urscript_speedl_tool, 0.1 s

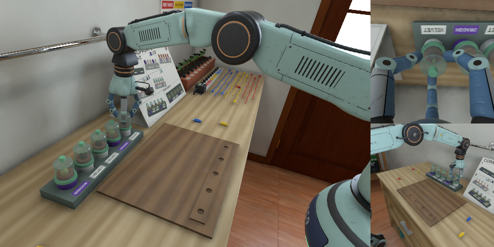R -170 385 692, -3 100 2, -75 -1 -67, 39, tips 0 -26 146, 25 15 146, -24 14 146. Base. Camera 481, 5 49 87, 99 -11 0

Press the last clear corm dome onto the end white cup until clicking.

speedl(in_tool([0.004, 0.003, 0.040, 0.00, 0.00, 0.00]), a=5)
rq_move(212)
set_thumb([0.000, 0.000, 0.000])
set_index([-0.008, -0.009, -0.010])
set_middle([0.008, 0.000, -0.015])
set_base([0.000, 0.000, 0.00])
